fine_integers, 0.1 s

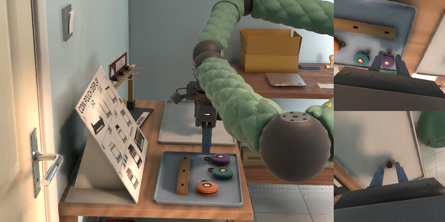R 642 -62 35, 0 1 -100, -98 18 0, 33. L 629 151 50, 1 0 -100, -4 -100 0, 35. Camera 597 1504 611, 10 -94 -33, -99 -10 1
64186,-6197,3512,-20121,24031,16,3290,62935,15121,5011,-31364,642,-98,3502

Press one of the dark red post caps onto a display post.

64199,-6173,2295,-20129,24023,12,3290,62947,15111,5003,-31357,647,-100,3502
